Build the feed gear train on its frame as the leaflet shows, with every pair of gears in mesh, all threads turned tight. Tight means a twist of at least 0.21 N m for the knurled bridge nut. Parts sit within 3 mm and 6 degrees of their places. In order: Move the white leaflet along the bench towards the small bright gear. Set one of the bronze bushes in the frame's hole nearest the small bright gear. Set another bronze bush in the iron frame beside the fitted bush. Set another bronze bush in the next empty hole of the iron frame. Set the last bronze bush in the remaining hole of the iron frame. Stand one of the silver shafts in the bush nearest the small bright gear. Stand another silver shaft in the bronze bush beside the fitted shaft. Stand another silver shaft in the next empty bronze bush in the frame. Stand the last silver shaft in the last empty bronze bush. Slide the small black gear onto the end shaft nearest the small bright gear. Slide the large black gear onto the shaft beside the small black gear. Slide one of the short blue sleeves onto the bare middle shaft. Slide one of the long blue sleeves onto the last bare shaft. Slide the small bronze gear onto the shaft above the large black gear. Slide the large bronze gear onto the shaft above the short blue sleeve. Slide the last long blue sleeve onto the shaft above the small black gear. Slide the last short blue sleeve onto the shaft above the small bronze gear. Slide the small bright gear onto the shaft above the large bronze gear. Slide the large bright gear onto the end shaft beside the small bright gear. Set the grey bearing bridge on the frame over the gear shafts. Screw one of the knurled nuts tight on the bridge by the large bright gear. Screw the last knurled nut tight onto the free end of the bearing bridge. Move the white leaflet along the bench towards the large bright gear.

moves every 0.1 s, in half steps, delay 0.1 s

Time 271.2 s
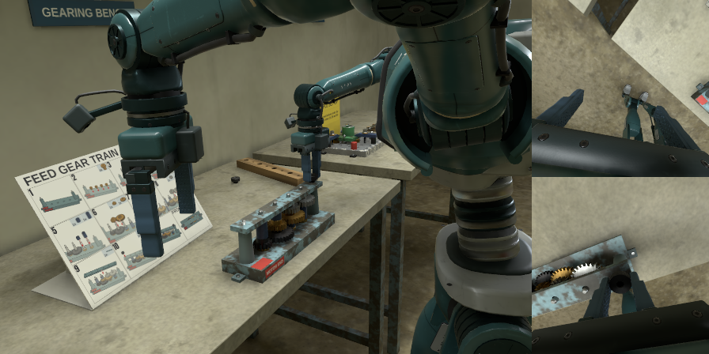C518 R525590523500600499567501574031e589522562 L470552365500600500512500599110e525486315

R500500500500570500500e499496502
R500500500500602500500
R500500500500612500500
R500500500500612500500
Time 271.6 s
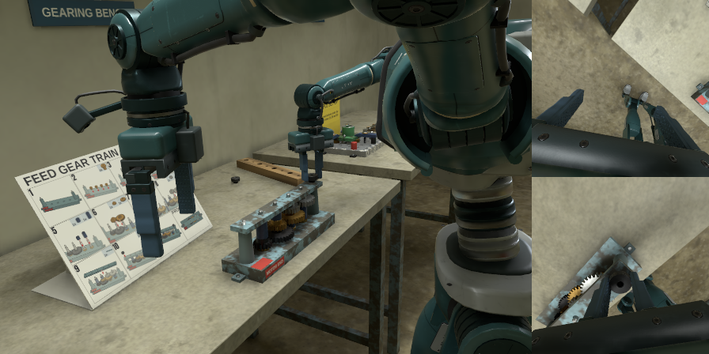C518 R525590523499600499598501520031e589522562 L470552365500600500512500599110e525486315

R500500500500612500500
R500500500500612500500e497496501
R500500500500614500500
R500500500500614500500
